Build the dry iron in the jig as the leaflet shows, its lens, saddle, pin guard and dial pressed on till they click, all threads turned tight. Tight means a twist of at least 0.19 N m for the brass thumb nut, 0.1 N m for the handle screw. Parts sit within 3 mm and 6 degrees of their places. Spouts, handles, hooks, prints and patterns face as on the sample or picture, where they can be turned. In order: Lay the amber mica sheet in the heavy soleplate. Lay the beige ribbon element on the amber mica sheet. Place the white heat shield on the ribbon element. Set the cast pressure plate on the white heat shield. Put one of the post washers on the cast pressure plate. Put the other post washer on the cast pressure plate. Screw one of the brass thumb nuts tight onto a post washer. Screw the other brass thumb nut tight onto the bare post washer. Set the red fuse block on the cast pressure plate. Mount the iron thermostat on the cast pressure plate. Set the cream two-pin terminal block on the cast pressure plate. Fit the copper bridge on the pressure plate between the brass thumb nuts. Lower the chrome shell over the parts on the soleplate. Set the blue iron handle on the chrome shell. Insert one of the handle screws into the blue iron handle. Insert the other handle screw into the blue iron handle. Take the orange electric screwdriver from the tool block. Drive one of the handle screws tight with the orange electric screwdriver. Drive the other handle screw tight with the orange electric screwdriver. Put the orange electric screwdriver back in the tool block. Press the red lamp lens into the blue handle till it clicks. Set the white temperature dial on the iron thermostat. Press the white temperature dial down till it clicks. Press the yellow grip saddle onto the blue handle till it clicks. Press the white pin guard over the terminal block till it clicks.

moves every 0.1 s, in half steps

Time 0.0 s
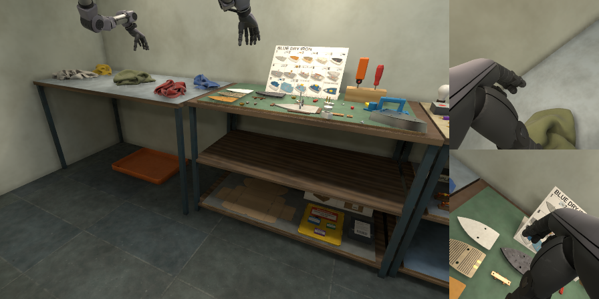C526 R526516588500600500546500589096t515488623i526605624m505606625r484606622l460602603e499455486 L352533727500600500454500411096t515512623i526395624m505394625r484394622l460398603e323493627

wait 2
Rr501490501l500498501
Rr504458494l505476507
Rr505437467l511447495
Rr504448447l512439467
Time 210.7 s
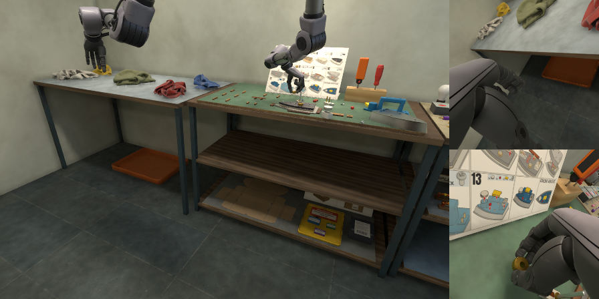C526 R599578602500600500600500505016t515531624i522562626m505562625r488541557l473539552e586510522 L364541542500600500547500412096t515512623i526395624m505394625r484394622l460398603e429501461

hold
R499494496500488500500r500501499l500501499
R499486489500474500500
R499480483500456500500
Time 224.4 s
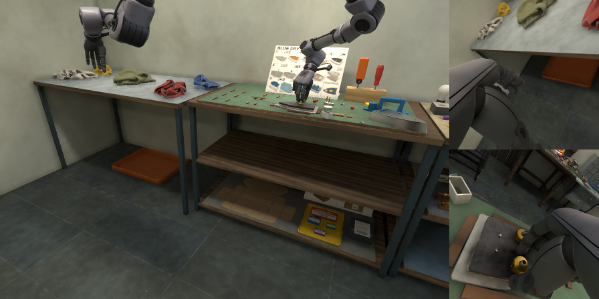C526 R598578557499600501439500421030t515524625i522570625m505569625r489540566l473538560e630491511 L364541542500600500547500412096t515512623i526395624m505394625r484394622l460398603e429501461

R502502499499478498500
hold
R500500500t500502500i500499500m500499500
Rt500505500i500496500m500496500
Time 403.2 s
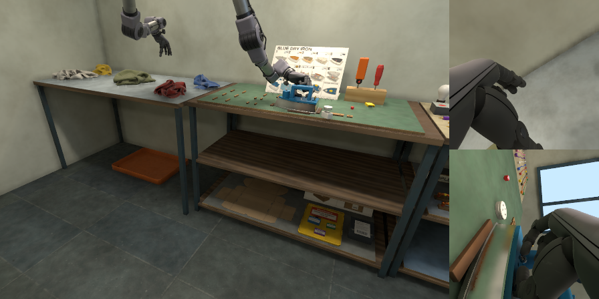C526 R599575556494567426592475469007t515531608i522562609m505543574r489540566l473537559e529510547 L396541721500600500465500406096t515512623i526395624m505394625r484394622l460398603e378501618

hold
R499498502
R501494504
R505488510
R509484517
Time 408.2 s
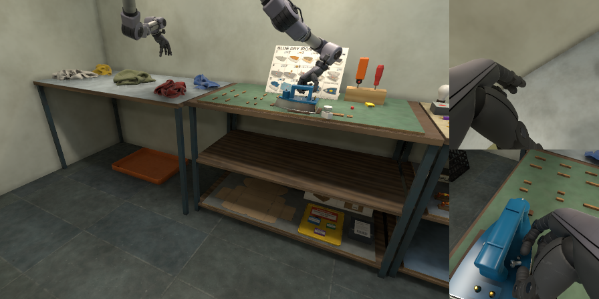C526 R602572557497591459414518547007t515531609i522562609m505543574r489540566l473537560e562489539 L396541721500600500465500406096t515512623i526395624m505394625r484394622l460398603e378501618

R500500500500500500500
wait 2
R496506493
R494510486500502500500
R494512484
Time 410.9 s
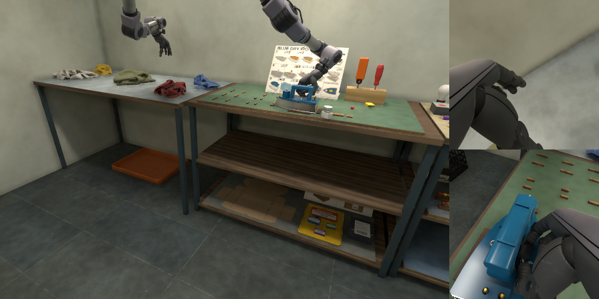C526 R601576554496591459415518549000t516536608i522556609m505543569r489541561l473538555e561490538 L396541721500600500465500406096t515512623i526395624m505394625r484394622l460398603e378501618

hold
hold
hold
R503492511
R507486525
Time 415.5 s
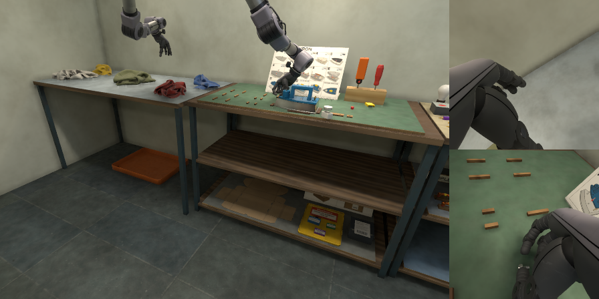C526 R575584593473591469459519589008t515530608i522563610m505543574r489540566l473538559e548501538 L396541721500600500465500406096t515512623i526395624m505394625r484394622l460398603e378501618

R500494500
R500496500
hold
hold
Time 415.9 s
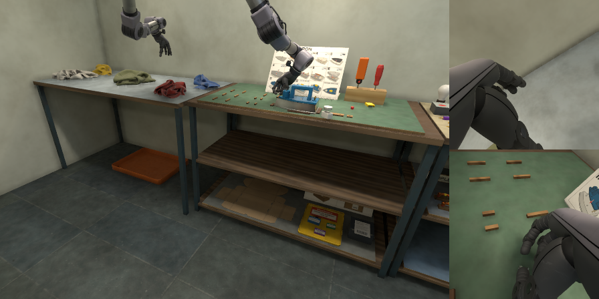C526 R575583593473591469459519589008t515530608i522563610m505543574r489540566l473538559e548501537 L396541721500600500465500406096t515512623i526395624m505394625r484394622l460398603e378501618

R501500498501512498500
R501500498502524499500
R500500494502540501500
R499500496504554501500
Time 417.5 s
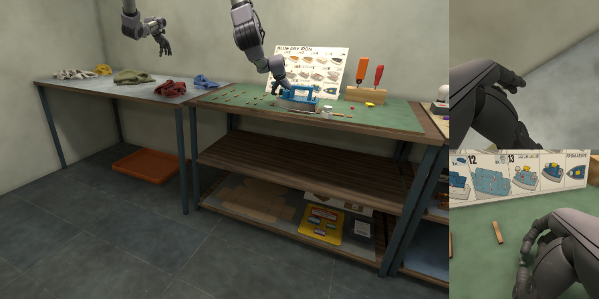C526 R573583592477590536594513530008t515530608i522563610m505543574r489540566l473538559e520507502 L396541721500600500465500406096t515512623i526395624m505394625r484394622l460398603e378501618

R492502498502574501500
R494502500502574501500
R494502500502572499500
R492502498502568499500
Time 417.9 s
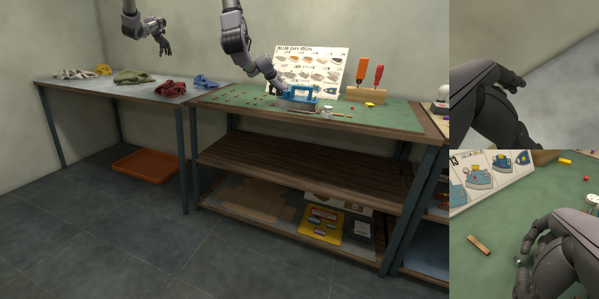C526 R573583591498590545597513479008t515530608i522563610m505543574r489540566l473538559e509511509 L396541721500600500465500406096t515512623i526395624m505394625r484394622l460398603e378501618

R494502500504560501500
R496502501504550501500
R496500501502540501500
R496500499500532500500
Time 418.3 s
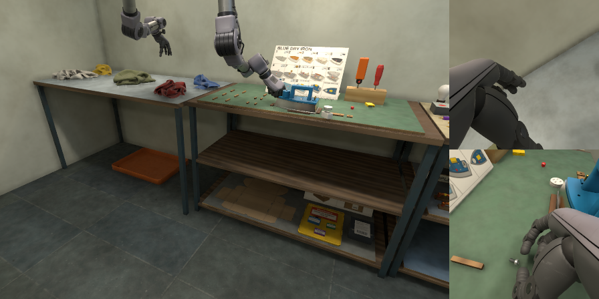C526 R572583591515588544582514445008t515530608i522563610m505543574r489540566l473538559e503514517 L396541721500600500465500406096t515512623i526395624m505394625r484394622l460398603e378501618

R498500501500522500500
R499502502500512500500
hold
R499500498500502500500
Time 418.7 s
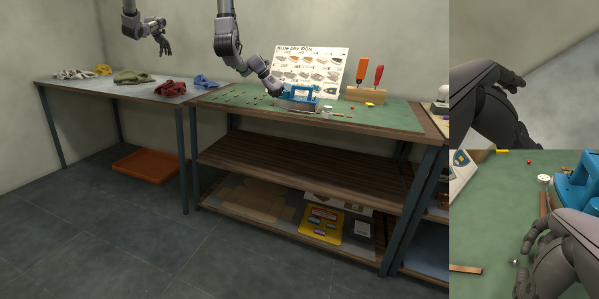C526 R572583591519588543576514436008t515530608i522563610m505543574r489540566l473538559e502514521 L396541721500600500465500406096t515512623i526395624m505394625r484394622l460398603e378501618

hold
R500500500
hold
hold
R505504504500512500500
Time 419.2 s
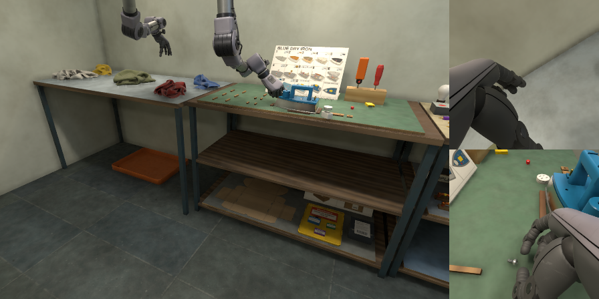C526 R572583591520588543576514436008t515530608i522563610m505543574r489540566l473538559e502514521 L396541721500600500465500406096t515512623i526395624m505394625r484394622l460398603e378501618

R509508505500522500500
R512510510500530500500
R512512508498532499500
R510516507498526499500
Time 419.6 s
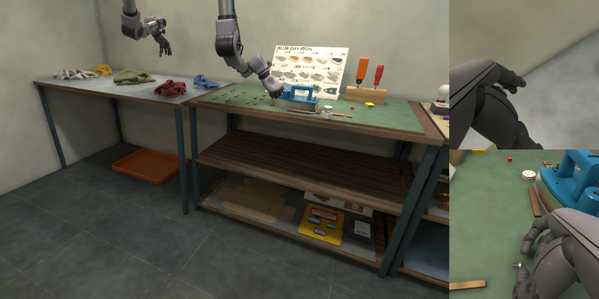C526 R575586593529588537560513421008t515530608i522563610m505543574r489540566l473538559e504515529 L396541721500600500465500406096t515512623i526395624m505394625r484394622l460398603e378501618

R507518504500516500500
R502516501500508500500
R500510500
R500506500
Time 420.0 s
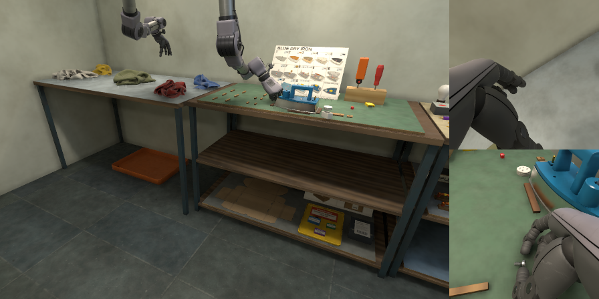C526 R576589593531588535556513418008t515530608i522563610m505543574r489540566l473538559e505515533 L396541721500600500465500406096t515512623i526395624m505394625r484394622l460398603e378501618

R500504500
hold
hold
hold
R500502500500496500500
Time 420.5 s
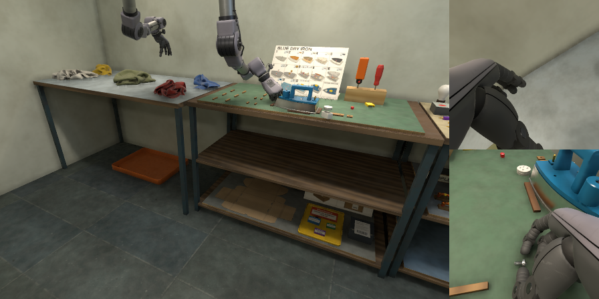C526 R576589593531588536556513418008t515530608i522563610m505543574r489540566l473538559e505515533 L396541721500600500465500406096t515512623i526395624m505394625r484394622l460398603e378501618

R501504498500494500500
R501504498500494500500
R501502498500494500500
hold
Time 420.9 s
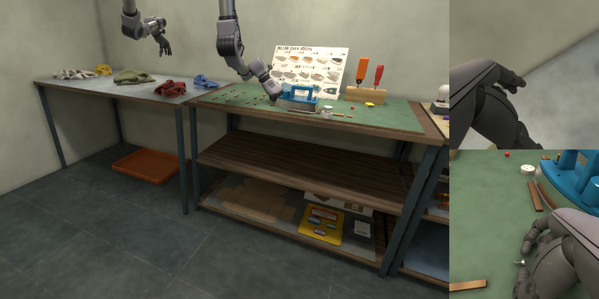C526 R576590593529588537560513421008t515530608i522563610m505543574r489540566l473538559e505515532 L396541721500600500465500406096t515512623i526395624m505394625r484394622l460398603e378501618

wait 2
Rt501503500i500497500
Rt501505500i500495500
hold
Rt500503500i500495500
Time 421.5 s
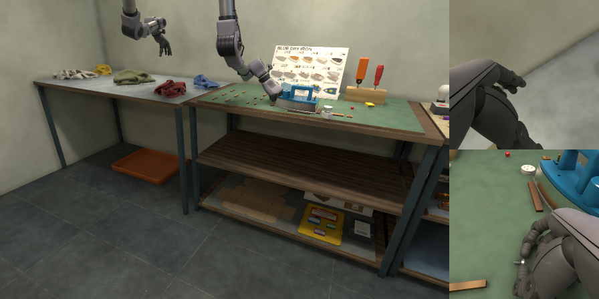C526 R576590593529588537560514421002t516534608i522559610m505543574r489540566l473538559e505515532 L396541721500600500465500406096t515512623i526395624m505394625r484394622l460398603e378501618

Rt500502500i500495500
Rt500502500i500495500
Rt500499499i500499499
Rt500502498i500498498m500500498r500500498l500500499
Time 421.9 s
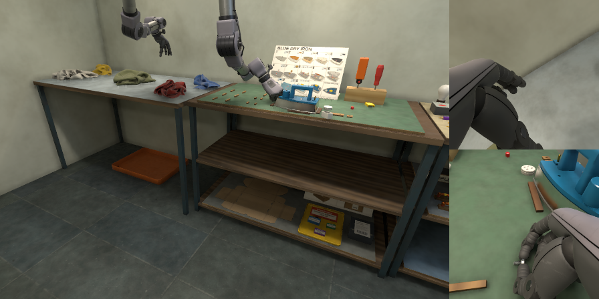C526 R576589593529588537560513421000t515535609i522555610m505543574r489540566l473538559e505515532 L396541721500600500465500406096t515512623i526395624m505394625r484394622l460398603e378501618

R500498500t501503498m500500497r500500497l500500497
R500492500t501505498i500496498m500500497
R500486500t501504499m500500497r500500497
R502484501m500500497r500500497l500500498
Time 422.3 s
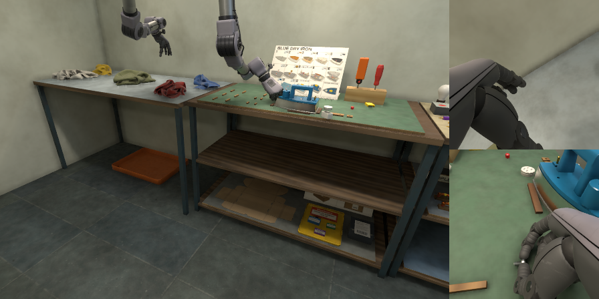C526 R576588593529588537560514421000t516535607i522555609m505543571r489540563l473538557e505515531 L396541721500600500465500406096t515512623i526395624m505394625r484394622l460398603e378501618

R502482501m500500497l500500498
R500476500t500502500i500497499m500500497r500501497l500500498
R498478499i500498499l500501498
R500484500r500501499l500501499
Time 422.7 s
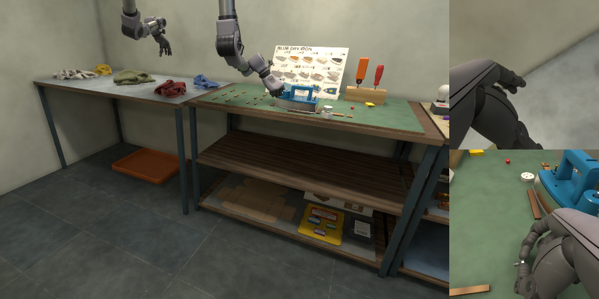C526 R576584593529588537560514421000t515535608i522555610m505544567r489541559l473538554e505515529 L396541721500600500465500406096t515512623i526395624m505394625r484394622l460398603e378501618

R502490501m500500501r500500501l500501500
hold
R500498500
hold
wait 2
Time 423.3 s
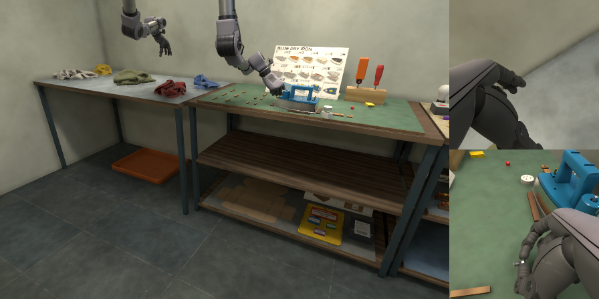C526 R576582593529588537560514421000t515535608i522555610m505544568r488541560l473539554e505515529 L396541721500600500465500406096t515512623i526395624m505394625r484394622l460398603e378501618

R510492488490496505500
R522482475478490510500
R536474463464484515500
R542472456451478519500
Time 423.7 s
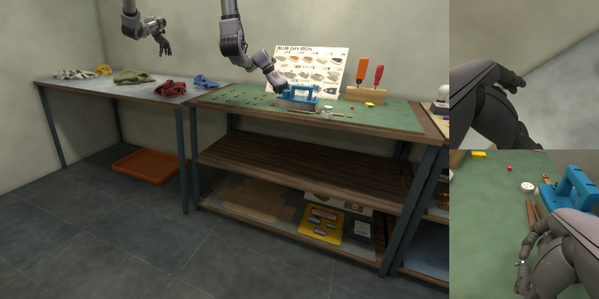C526 R579579587521594525564506424000t515535608i522555610m505544568r488541560l473539554e510515528 L396541721500600500465500406096t515512623i526395624m505394625r484394622l460398603e378501618

R544470457443474523500
R544470457438472526500
R542472456436470525500t501503499i500496499
R540474457434470525500i500496498m500500499
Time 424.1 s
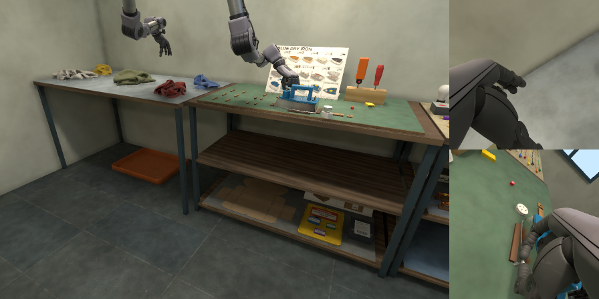C526 R588573576502599485579489439000t515535608i522555610m505544568r488541560l473539554e521513532 L396541721500600500465500406096t515512623i526395624m505394625r484394622l460398603e378501618

R537478459437472523500t501504499r500501499
R539478459439472524500t501505498i499495497m500501498l500500499
R537478461446476522500m500501498r500501498
R532482463455480518500l500501498
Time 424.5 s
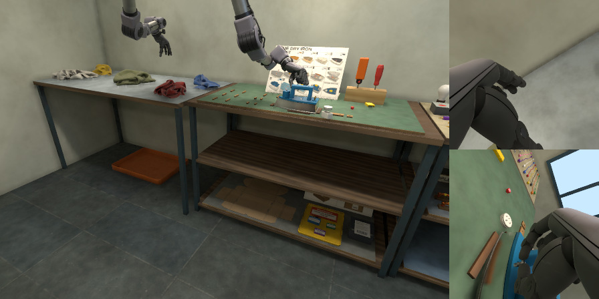C526 R595568566493583445591483462000t515535608i522555610m505544566r488542559l473539553e528511539 L396541721500600500465500406096t515512623i526395624m505394625r484394622l460398603e378501618

R527484464463482514500m500500499
R524486469470486510500t502503499i500496498
R517490478481490507500i500497498m500500501r500500501l500499501
R510494488491494504500m500500502r500499502l500499502
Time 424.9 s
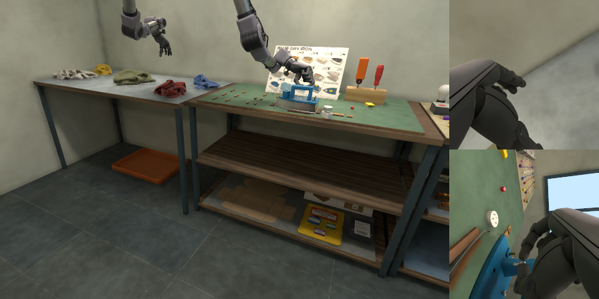C526 R600564559493568427596484476000t516535609i522555610m505544565r488542558l472540552e531510540 L396541721500600500465500406096t515512623i526395624m505394625r484394622l460398603e378501618

R504496493495498503500t501503498
R503500497498500501500
R502500499
hold
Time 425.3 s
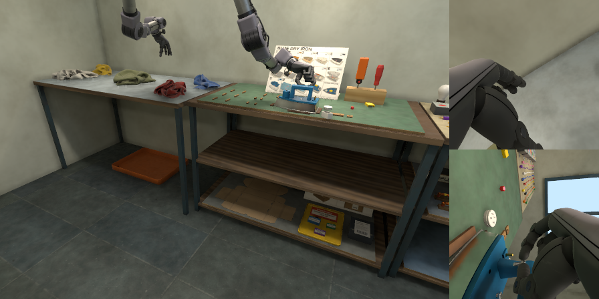C526 R601564558493566426596485477000t516535608i522555610m505544567r488541560l473539554e531509540 L396541721500600500465500406096t515512623i526395624m505394625r484394622l460398603e378501618

hold
hold
R496516493
R490532485
R489538482
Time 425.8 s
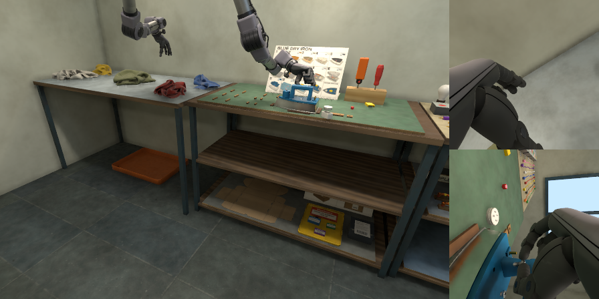C526 R600567557493566426596485477000t516535608i522555610m505544567r488541560l473539554e530510539 L396541721500600500465500406096t515512623i526395624m505394625r484394622l460398603e378501618

R492534485500498500500
R496524493
R499514498
R499506502
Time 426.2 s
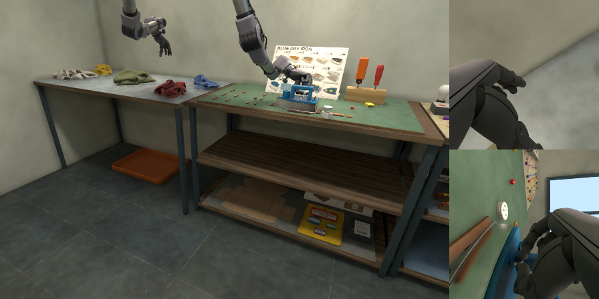C526 R599572554493566425596484478000t516535608i522555610m505544567r488541560l473539554e529510540 L396541721500600500465500406096t515512623i526395624m505394625r484394622l460398603e378501618

R501504502
R500502500
hold
hold
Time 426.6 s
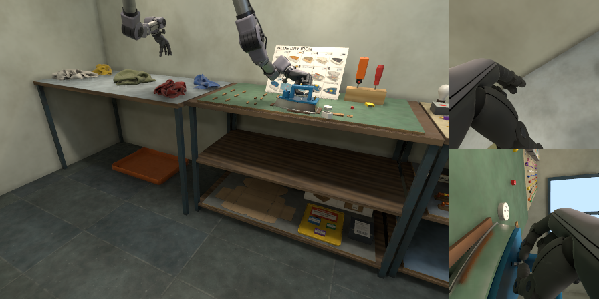C526 R599573555494566425596485478000t516535608i522555610m505544567r488541560l473539554e529510540 L396541721500600500465500406096t515512623i526395624m505394625r484394622l460398603e378501618

R500502500
R502504501
hold
R501502498
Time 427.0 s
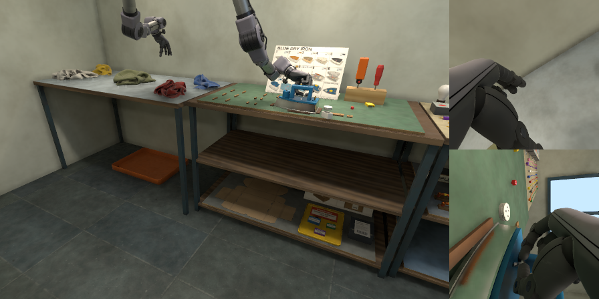C526 R599573555494566425596485478000t516535608i522555610m505544567r488541560l473539554e529510541 L396541721500600500465500406096t515512623i526395624m505394625r484394622l460398603e378501618

hold
R500502500
hold
hold
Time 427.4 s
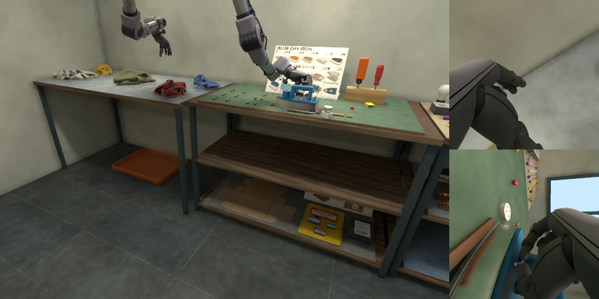C526 R599574555494566425596485478000t516535608i522555610m505544567r488541560l473539554e529510541 L396541721500600500465500406096t515512623i526395624m505394625r484394622l460398603e378501618

hold
R499502498
hold
hold
R500502500
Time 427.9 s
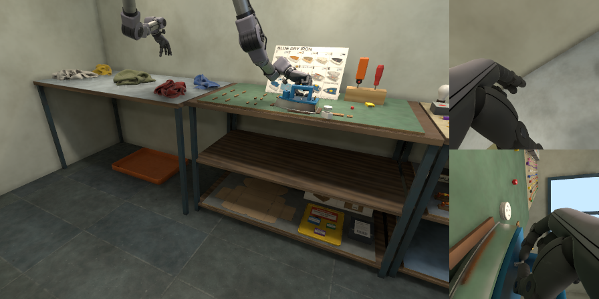C526 R599574554494566425596485478000t516535608i522555610m505544567r488541560l473539554e529510541 L396541721500600500465500406096t515512623i526395624m505394625r484394622l460398603e378501618

hold
hold
hold
hold
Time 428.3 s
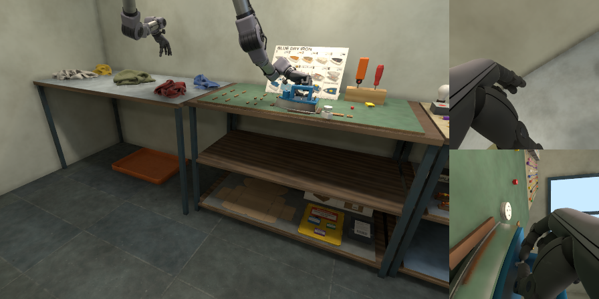C526 R599574554494566425596485478000t516535608i522555610m505544567r488541560l473539554e529510541 L396541721500600500465500406096t515512623i526395624m505394625r484394622l460398603e378501618

Rt500503499m500499501r500500501l500500501
R500502500
R498504499
hold
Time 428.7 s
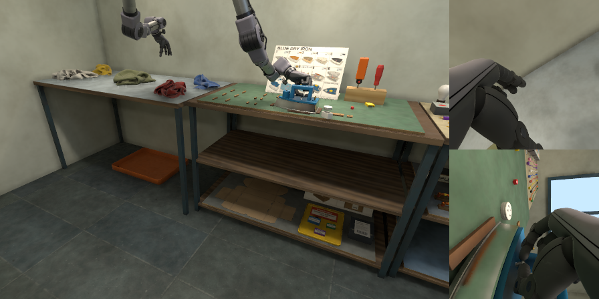C526 R599575554494566425596484478000t515535608i522555610m505543568r488541561l473539555e529510541 L396541721500600500465500406096t515512623i526395624m505394625r484394622l460398603e378501618

hold
hold
hold
hold
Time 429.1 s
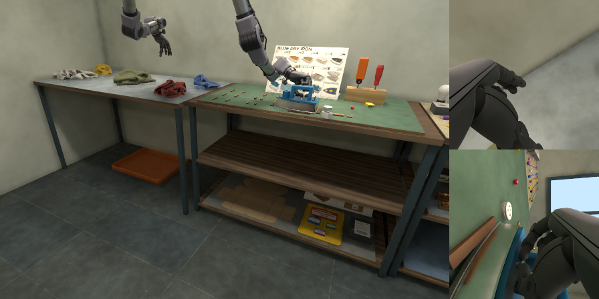C526 R599575554494566425596484478000t515535608i522555610m505543568r488541561l473539555e529510541 L396541721500600500465500406096t515512623i526395624m505394625r484394622l460398603e378501618

R498502501
hold
hold
hold
